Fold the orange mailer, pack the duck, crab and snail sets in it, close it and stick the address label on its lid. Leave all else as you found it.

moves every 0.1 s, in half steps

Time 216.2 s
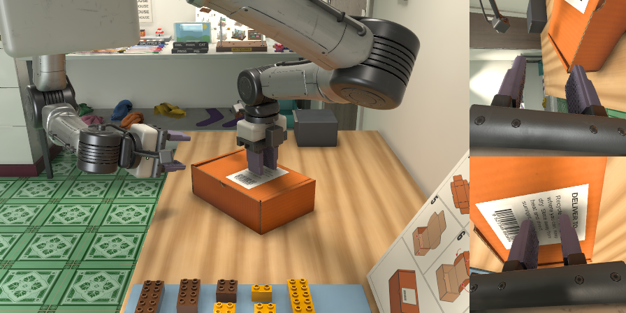C523 R514606487502600502577497564028e547535416 L473592482575526561480597484050e392579521

R502522501
R501516498
R500514500
R500516500e499500504
hold
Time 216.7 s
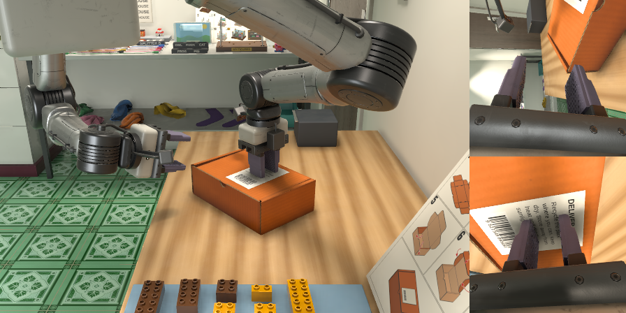C523 R514608488502600502577497564028e547536417 L472592482575526561480597484050e392579521

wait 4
L497498503
hold
hold
L499500502
hold
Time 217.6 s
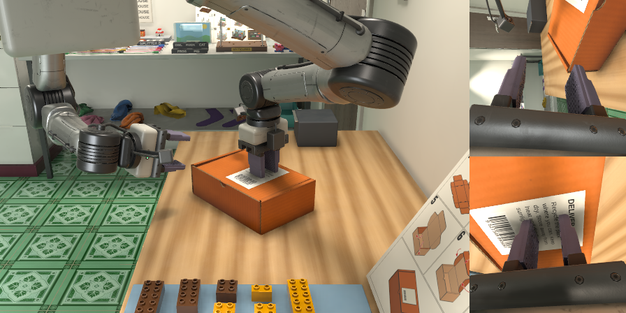C523 R514608488502600502577497564028e547535417 L472592482575526561480597484050e392579521

R498488490500500500532 L493490505497500503500
R495440475 L484474513494500508500
R502404450499500502500 L475460518490500512500
R520406421497500503500 L475458518490500512500
R532422397497500503500 L476458517490500512500
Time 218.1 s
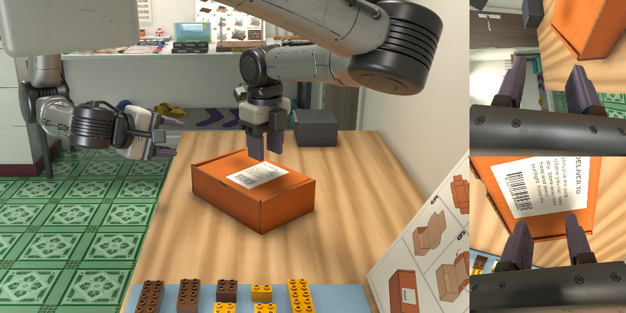C523 R515592478502600502577498563045e553527407 L468585486572535559472594478050e388577524

R535428387497500503500 L473458517489500514500e460488498
R526446411497500503500 L479468514491498511500e459490490
R512472456 L488484508e478494492
L497496503500500500500e494498498
L500500503
